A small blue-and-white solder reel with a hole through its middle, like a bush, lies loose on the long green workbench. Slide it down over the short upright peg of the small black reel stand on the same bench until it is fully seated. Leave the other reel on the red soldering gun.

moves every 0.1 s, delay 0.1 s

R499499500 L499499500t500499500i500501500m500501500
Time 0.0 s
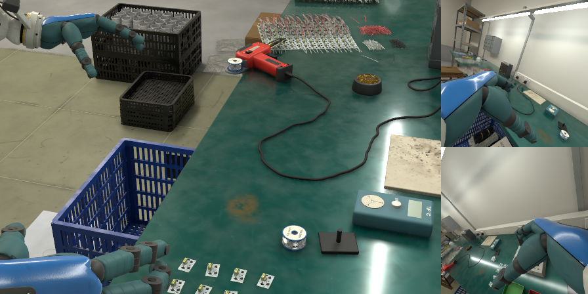C530 R473578351510538592599509486096t515488623i521606624m504606625e397626299 L451605513576544452440517422096t515512623i521394624m504394625e333631490

L503500496t500489501i500512501m500512500
L510502491500499502500i500513501
L520505482501498504500t500486501i500513501m500512500
L529507475501497505500t500494500i500505500m500505500
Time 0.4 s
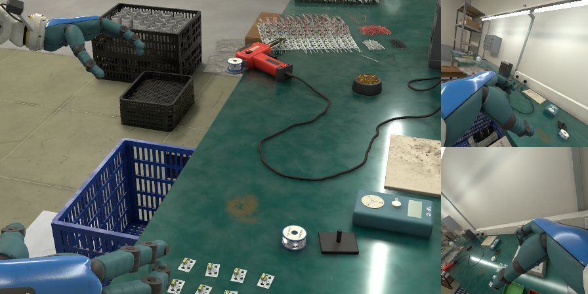C530 R473578351510538592599509486096t515488623i521606624m504606625e397626299 L454606511575545452440516421082t515502624i521406625m504404625e334632490

L531507475502496505500t500495500i500503500m500505500e518493527
L526505479502496505500t500496500i500502500m500502500e495449562
L520505482501497505500t500488500i500507500m500504500e490417580
L518506481500498505500t500495500i500502500m500501500e508423569
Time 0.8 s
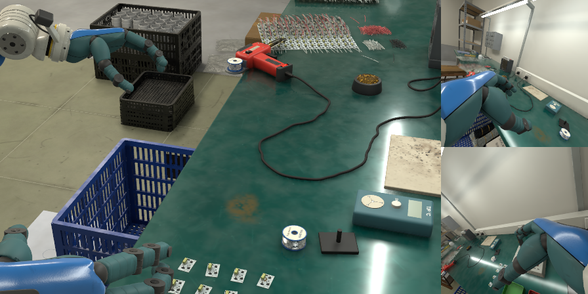C530 R473578351510538592599509486096t515488623i521606624m504606625e397626299 L465610502574552457443514419070t515495624i521411626m504409625e340627502

R498498500 L524508476500497506500t500502500i500499500m500501500e536454549
L534510470501495508500e562488532
L540510466502494509500e579506520
L541511465502493510500e587509511
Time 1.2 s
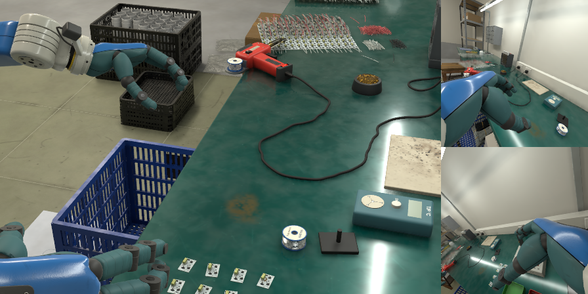C530 R473578351510538592599509486096t515488623i521606624m504606625e397626299 L477614492571559461446509416068t515494624i521411626m504411625e351607524

L539513465502493510500e587507502
L539514466503494510500e584507493
L539517466503494510500e579510483
L539519466502494510500e573513474
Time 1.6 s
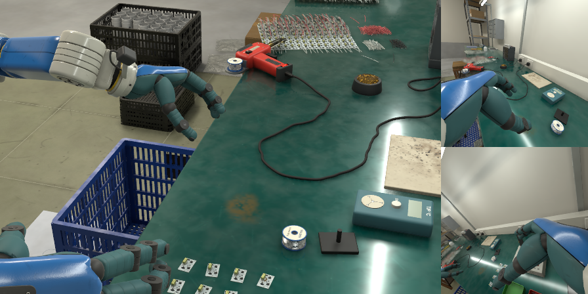C530 R473578351510538592599509486096t515488623i521606624m504606625e397626299 L493621479565570470453505412069t515495624i521411626m504411625e385611525

L538522466502494510500
L537524468502495510500
L535527471502496509500
L532530475501496507500
